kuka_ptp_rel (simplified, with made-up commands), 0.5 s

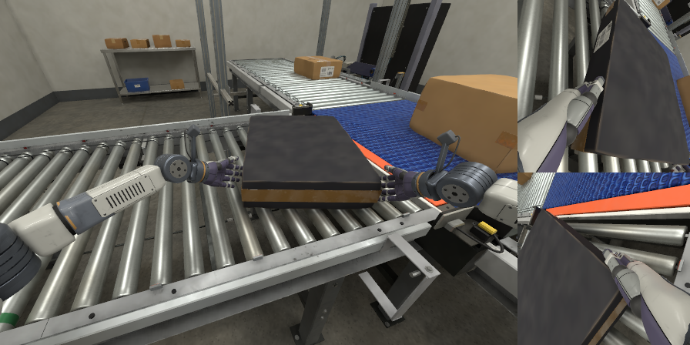R joints 25 88 -29 111 73 -35 127, 580 -401 875, 63 71 -32, 47 -67 -57, 30, tips 56 104 74, 27 144 96, 4 153 102, -19 142 100, -41 117 92. L joints 78 26 -80 78 98 -34 83, 664 -64 864, -16 -95 -27, -87 1 49, 25, tips 55 -104 74, 27 -138 103, 5 -150 107, -18 -145 98, -40 -123 85. Torso joints 515. Base. Head -9 35. Camera 138 -14 1243, 81 -13 -57, -16 -99 0

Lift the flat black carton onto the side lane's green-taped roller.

R: PTP_REL {A1 8.72, A2 -18.50, A3 3.88, A4 -26.29, A5 24.29, A6 -7.50, A7 -48.19}
R: GRIP(29.4)
R: SET_ring({ring_x 1.1, ring_y 3.5, ring_z -3.0})
R: SET_little({little_x 1.7, little_y 5.3, little_z -4.4})
L: PTP_REL {A1 0.91, A2 -2.72, A3 -3.03, A4 -4.89, A5 -8.86, A6 9.42, A7 11.50}
L: GRIP(28.7)
L: SET_index({index_x -0.1, index_y -7.4, index_z -8.2})
L: SET_middle({middle_x -0.1, middle_y -4.1, middle_z -4.2})
SET_torso({t1 -1.0})
